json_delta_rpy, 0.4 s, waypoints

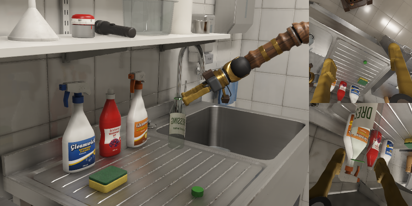R 705 -383 1081, 82 -17 -54, 20 98 0, 58. L 434 -8 1336, 0 0 -100, 0 100 0, 100. Camera 1030 750 1357, -18 -95 -25, -98 17 3

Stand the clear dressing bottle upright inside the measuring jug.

{"right": {"position": {"x": 36.0, "y": -8.8, "z": -5.1}, "rotation": {"roll": -0.1, "pitch": 0.1, "yaw": -0.2}}, "left": {"position": {"x": -0.4, "y": -0.2, "z": -0.2}, "rotation": {"roll": 0.1, "pitch": 0.0, "yaw": 0.0}}}
